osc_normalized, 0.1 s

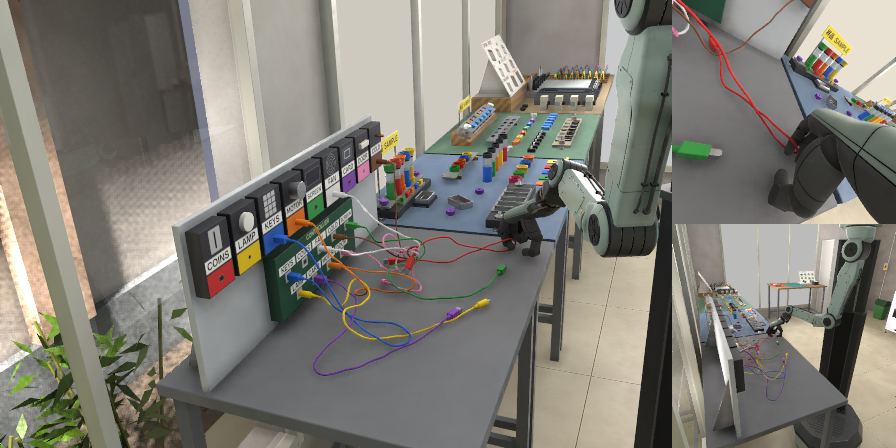R -29 -508 853, 1 1 -100, 21 -98 0, 15, tips 22 33 128, 23 80 130, 8 53 89, -13 48 79. Base. Camera 825 767 1550, -26 -89 -36, -95 31 -8

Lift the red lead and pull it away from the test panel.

[0.002, 0.001, 0.019, 0.000, 0.000, 0.000, 0.74, 0.000, 0.000, 0.000, 0.000, 0.000, 0.000, 0.000, 0.000, 0.000, 0.000, 0.000, 0.000, 0.000, 0.000, 0.000]
